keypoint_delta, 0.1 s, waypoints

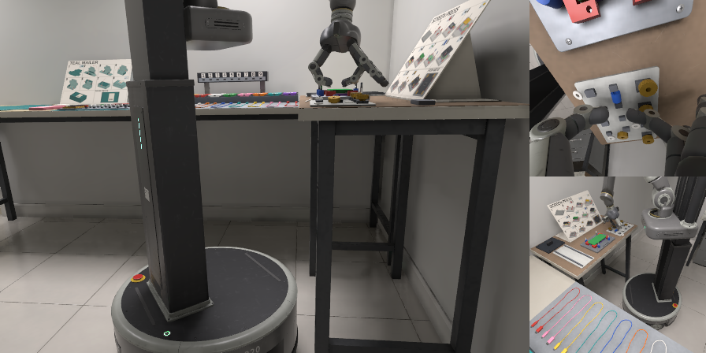R 202 12 1027, -9 97 -24, 93 -1 -38, 25, tips 0 -25 157, 30 125 156, 0 23 160, -30 119 162. Base. Camera 909, -1 26 97, 100 2 0

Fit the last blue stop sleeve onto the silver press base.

R500525500496500502504500498t500500499i500500500m500500500r500506494 B501500500
